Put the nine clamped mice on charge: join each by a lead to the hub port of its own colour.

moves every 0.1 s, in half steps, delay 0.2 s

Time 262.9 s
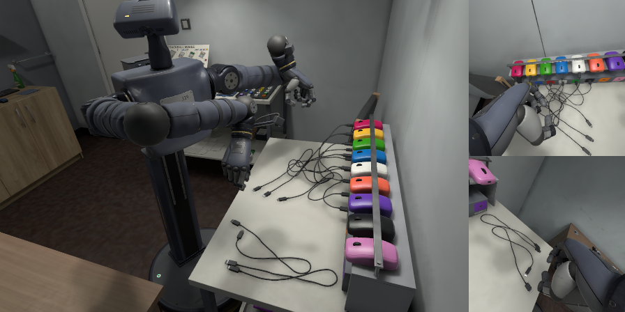C531 R501625414499600500473500404009t518529606i518564608m506543574r490540566l478539560e453559384 L551596483477590464403474497010t517470607i518435608m506456574r490460566l479461559e551590566

hold
B500500502
B500500510
B500500523
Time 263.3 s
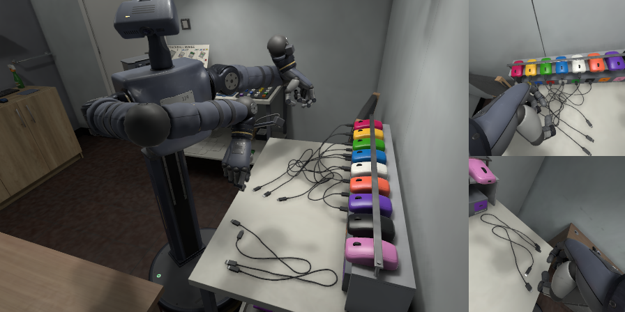C531 R501625414499600500473500404009t518529606i518564608m506543574r490540566l478539560e453559384 L551596483477590464403474497010t517470607i518435608m506456574r490460566l479461559e551590566

L501500503 B500500538
B500500550
R501498504 L501500504 B500500560
B500500568
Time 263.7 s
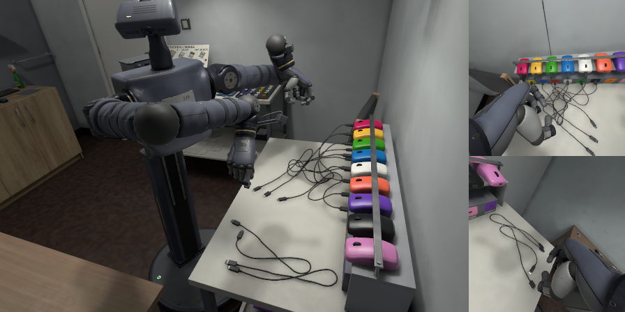C531 R506625418499600500479500402009t518529606i518564608m506543574r490540566l478539560e460559386 L552596490479591463404474491010t517470607i518435608m506456574r490460566l479461559e547590573

B500500572
R500500500 L497498501 B500500573
B500500572
B500500567
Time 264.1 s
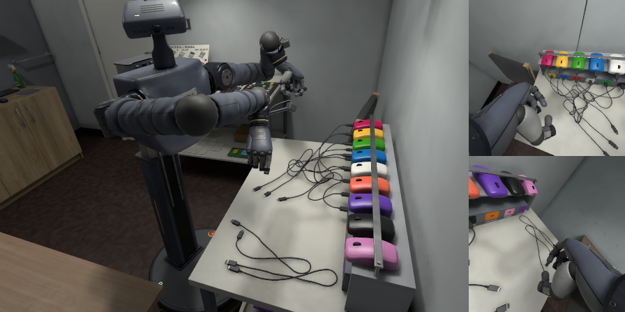C531 R520625435499600500499500400009t518529606i518564608m506543574r490540566l478539560e481559394 L550596514487590459407474472010t517470607i518435608m506456574r490460566l479461559e529591594

B500500559
L501500498 B500500549
B500500538
B500500524
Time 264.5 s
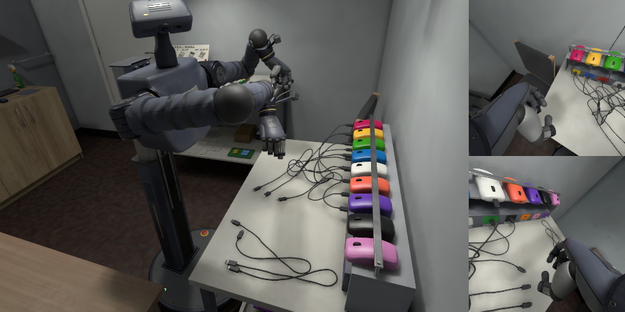C531 R530625454499600500519500402009t518529606i518564608m506543574r490540566l478539560e501559406 L543596538496590457415474454010t517470607i518435608m506456574r490460566l479461559e507591612

hold
R499500496 L501498496
hold
hold
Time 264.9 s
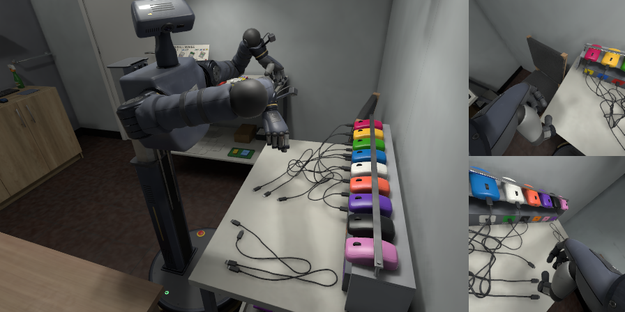C531 R533625462499600499527500404009t518529606i518564608m506543574r490540566l478539560e508559412 L540596547499590457419474448010t517470607i518435608m506456574r490460566l479461559e497591618

hold
hold
R499506502501516498500e500484513
R498514499501534498500e502474528
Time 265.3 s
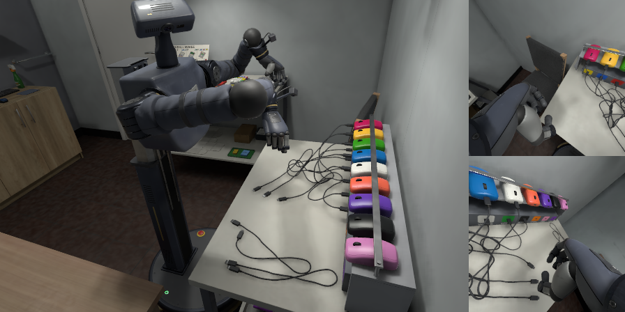C531 R533625461499600500527500404009t518529606i518564608m506543574r490540566l478539560e507559411 L540596546499590457419474448010t517470607i518435608m506456574r490460566l479461559e497590617

R497520501499552496500
R497526503500568494500e515552517
R495530503497576495500e517580512
R496532501497580495500
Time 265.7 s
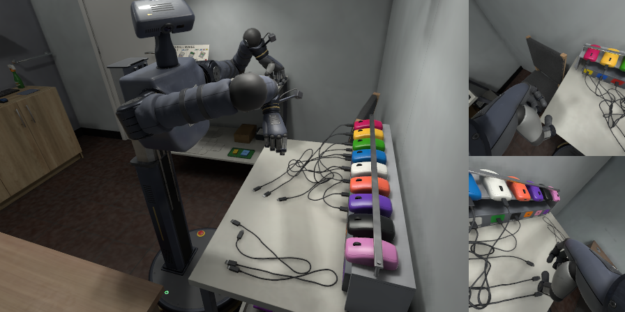C531 R533628461502600500504500400009t518529606i518564608m506543574r490540566l478539560e508557416 L540596546499590457419474448010t517470607i518435608m506456574r490460566l479461559e497590617

R497534501497580495500
R497532503495580494500
R496532505495582496500
R497532503495582496500
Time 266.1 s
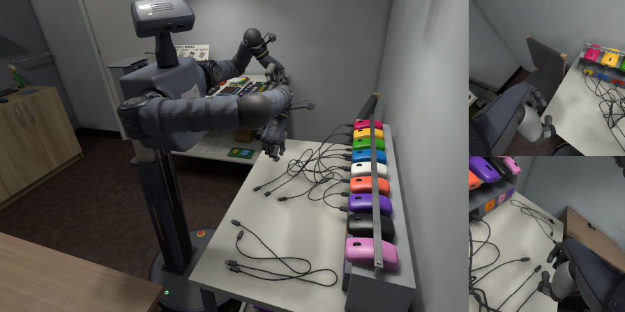C531 R532635462504600496447499415009t518529606i518564608m506543574r490540566l478539560e511571418 L540596546499590457419474448010t517470607i518435608m506456574r490460566l479461559e497590617

R497532501494582498500
R497532501494580498500
R499532504492580498500e493512481
R499532504494582500500e496504480
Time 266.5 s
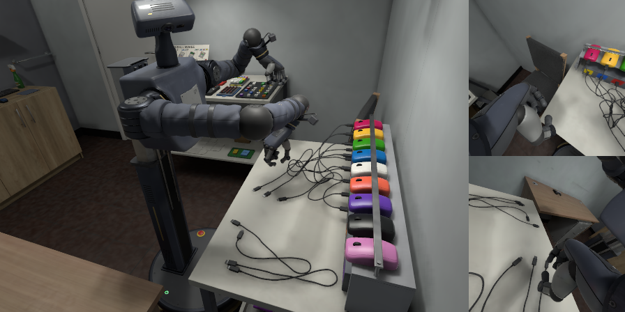C531 R531642463502599489408498462009t518529606i518564608m506543574r490540566l478539560e511579418 L540596546499590457419474448010t517470607i518435608m506456574r490460566l479461559e497590617

R499530502493582502500
R498532499495580503500
R498530499495576503500e478536449
R500528500497572503500
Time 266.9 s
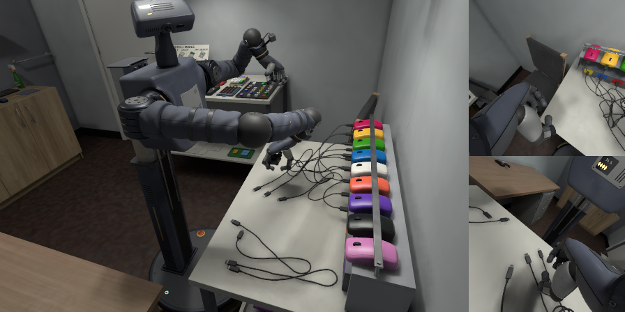C531 R531649463494599485403497522010t518529606i518564608m506543574r490540566l478539560e509582413 L540596546499590457419474448010t517470607i518435608m506456574r490460566l479461559e497590617

R499522502497558503500
R497516501497542501500
R497508501500522500500
R500502500500508500500
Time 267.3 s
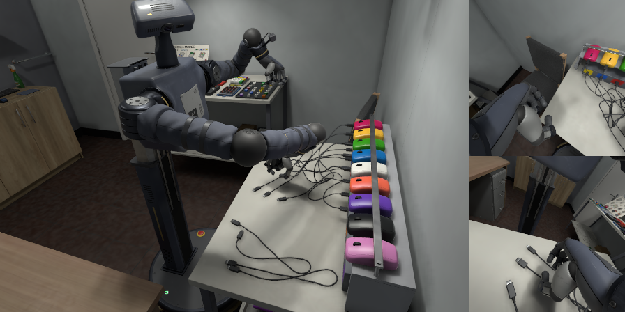C531 R530655463483598487427496568010t518529606i518564608m506543574r490540566l478539560e505588403 L540596546499590457419474448010t517470607i518435608m506456574r490460566l479461559e497590617

hold
hold
R487506488
R470510476500502500500
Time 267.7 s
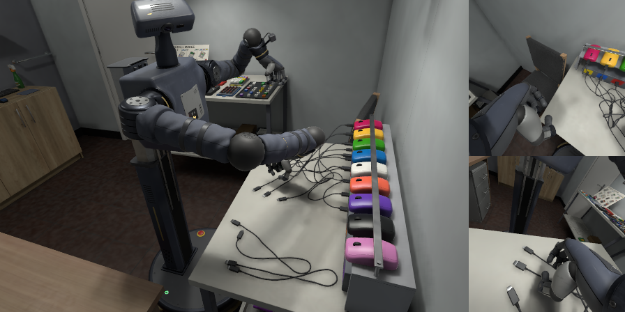C531 R530656464482598489435497576010t518529606i518564608m506543574r490540566l478539560e504589401 L540596546499590457419474448010t517470607i518435608m506456574r490460566l479461559e497590617

R457514463502504501500
R449518457502504501500
R447524456500504500500
R454528460500504500500
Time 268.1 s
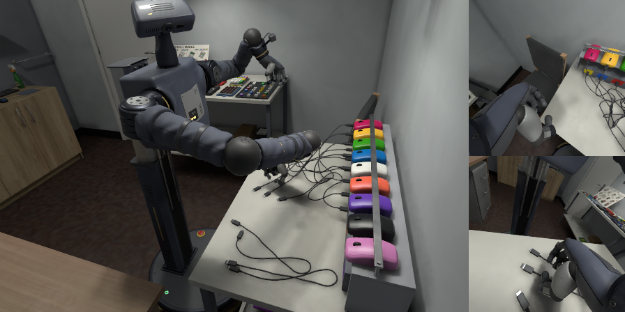C531 R525658459482598489436496577010t518529606i518564608m506543574r490540566l478539560e500589394 L540596546499590457419474448010t517470607i518435608m506456574r490460566l479461559e497590617

R470532474500504500500
R487534489
R497530497
R502522501
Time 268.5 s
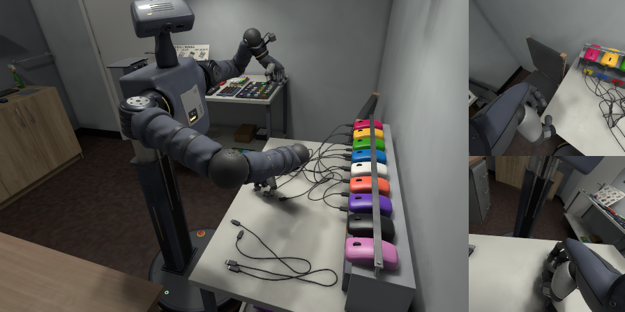C531 R515664451482598490438496579010t518529606i518564608m506543574r490540566l478539560e493592385 L540596546499590457419474448010t517470607i518435608m506456574r490460566l479461559e497590617

R506512506
R512504510
R515500511
R515500513
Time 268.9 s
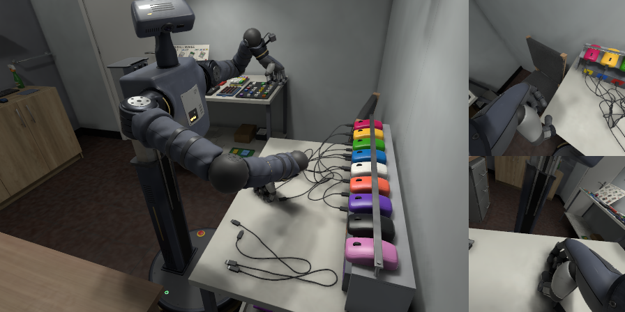C531 R515669451481598490438496579009t518529606i518564608m506543574r490540566l478539560e493594386 L540596546499590457419474448010t517470607i518435608m506456574r490460566l479461559e497590617

R515500513
R515500511
R515500511t499500501
R515500511
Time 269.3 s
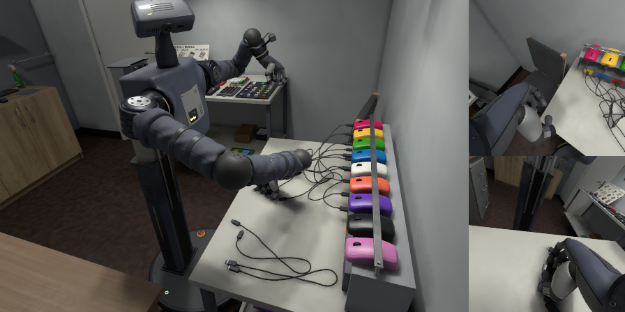C531 R518669454481598490438496579009t518529606i518564608m506543574r490540566l478539560e495595389 L540596546499590457419474448010t517470607i518435608m506456574r490460566l479461559e497590617

R515500511
R515502513
R515502511
R513502511
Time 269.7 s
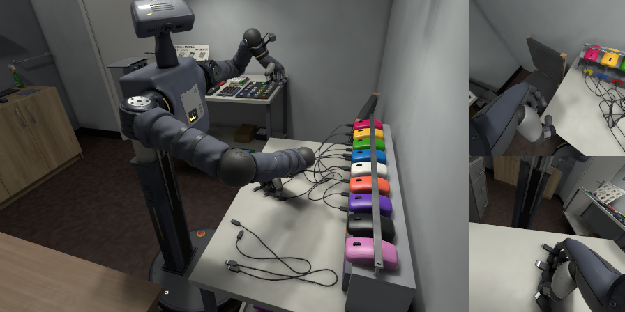C531 R522669456482598490438496579009t517530607i518564608m506543574r490540566l478539560e498595392 L540596546499590457419474448010t517470607i518435608m506456574r490460566l479461559e497590617

R507508504
R500512500t499499500
hold
hold
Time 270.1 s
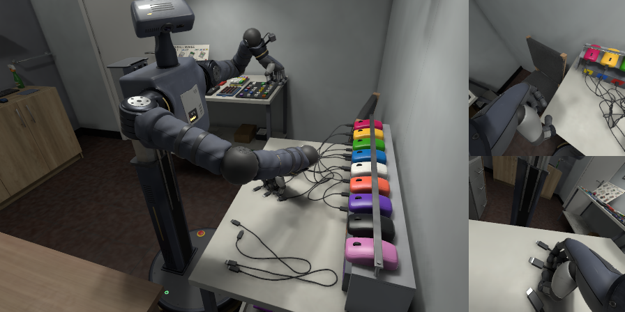C531 R524669458482598490438497579009t518530606i518564608m506543574r490540566l478539560e499596395 L540596546499590457419474448010t517470607i518435608m506456574r490460566l479461559e497590617

R498510499t499503502i500496500
Ri501495500
Rt500504501
Ri501495500
Ri500495500
